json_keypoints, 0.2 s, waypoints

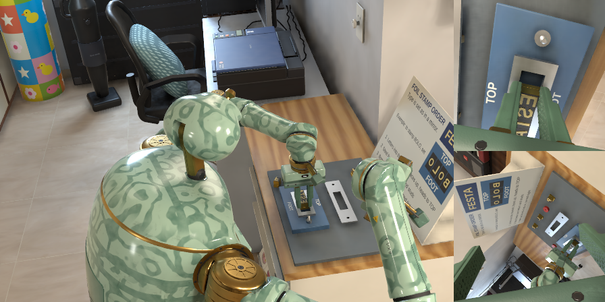R 504 -162 322, 53 53 -66, -68 -21 -71, 110. L 484 206 51, 0 0 -100, -97 25 0, 20. Camera -98 -987 1096, 25 80 -54, 93 -36 -10
{"right": {"points": [440.2, -225.4, 401.3, 547.6, -148.1, 367.9, 459.8, -175.0, 276.0]}, "left": {"points": [483.7, 206.2, 170.6, 464.3, 211.3, 50.6, 503.0, 201.2, 50.6]}}

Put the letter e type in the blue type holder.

{"right": {"points": [440.4, -225.2, 401.3, 547.8, -147.8, 367.9, 459.9, -174.8, 275.9]}, "left": {"points": [483.8, 206.9, 170.0, 459.5, 213.5, 50.1, 507.9, 200.8, 50.0]}}
